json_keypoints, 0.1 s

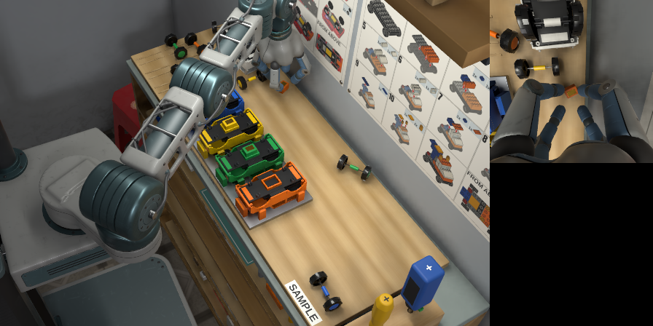R 613 184 71, 15 8 -98, 74 -66 6, 41, tips 0 -30 157, 29 0 157, 0 29 157, -29 0 157. Base. Camera 51 -813 1135, 26 57 -78, 91 -42 0
{"arm": {"points": [594.4, 174.8, 189.0, 590.3, 204.6, 68.9, 635.4, 164.3, 72.6], "thumb": [0.0, -30.2, 157.5], "index": [28.9, 0.0, 157.2], "middle": [0.0, 29.4, 157.0], "ring": [-29.3, 0.0, 157.4]}, "base": [0.0, 0.0, 0.000]}

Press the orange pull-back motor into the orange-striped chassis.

{"arm": {"points": [594.1, 175.2, 188.5, 589.5, 205.4, 68.3, 635.8, 164.1, 72.3], "thumb": [0.0, -30.6, 157.9], "index": [30.1, 0.0, 157.7], "middle": [0.0, 30.7, 157.7], "ring": [-30.7, 0.0, 158.0]}, "base": [0.1, 0.0, 0.000]}
